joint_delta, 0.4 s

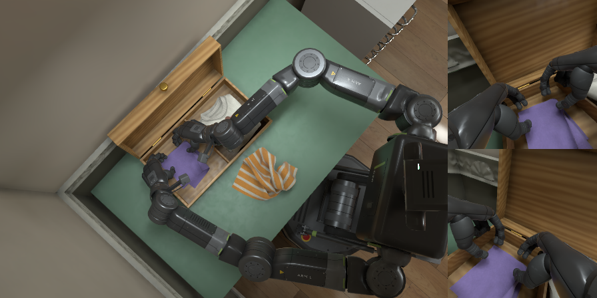R joints 90 15 -92 74 42 -59 101, 680 7 844, 20 36 -91, 94 -34 7, 28, tips 15 25 124, 23 68 125, 6 68 125, -10 40 66, -22 39 60. L joints 81 12 -52 33 87 -60 -17, 715 82 844, -15 -38 -92, -86 50 -7, 29, tips 15 -25 124, 24 -68 125, 7 -69 125, -10 -41 66, -23 -40 61. Torso joints 212. Base. Camera 496 171 2115, 4 -15 -99, -96 -28 0

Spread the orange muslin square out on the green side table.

R535514494583482442546499t500500500i500501500m501501500r500500500l500500500 L481597474684520510590500i500500501m500500500r500500499l502501498 T501 B500500500
